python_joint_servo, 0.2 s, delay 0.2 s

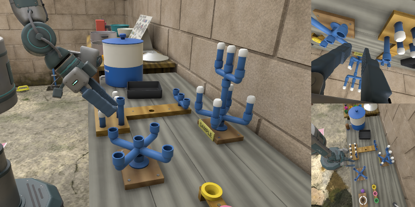R joints 69 53 109 -63 -30 25, 361 -545 132, 59 -29 -75, 44 90 0, 32. Torso joints 261. Camera 100 -1097 401, 56 73 -40, 80 -60 2
arm.servo_j([1.201, 0.918, 1.900, -1.100, -0.527, 0.433])
arm.gripper.move(0.032)
torso.move(0.261)

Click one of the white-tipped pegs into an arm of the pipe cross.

arm.servo_j([1.098, 0.881, 2.162, -0.647, -0.653, 0.080])
